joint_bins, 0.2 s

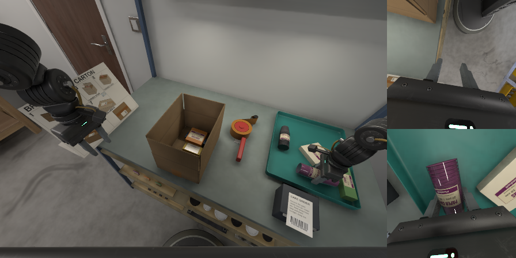R joints 93 72 -124 102 -60 -5 -123, 393 -529 871, 0 0 -100, 88 -47 0, 49. L joints 123 50 -115 132 -72 20 56, 398 298 1097, -5 -9 -99, -91 42 1, 44. Torso joints 799. Base. Head 0 49. Camera 128 0 1492, 65 0 -76, 0 -100 0

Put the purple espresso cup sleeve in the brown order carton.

131 130 129 130 125 128 129 93 128 128 128 128 128 128 128 102 128 128 128 128 128 128
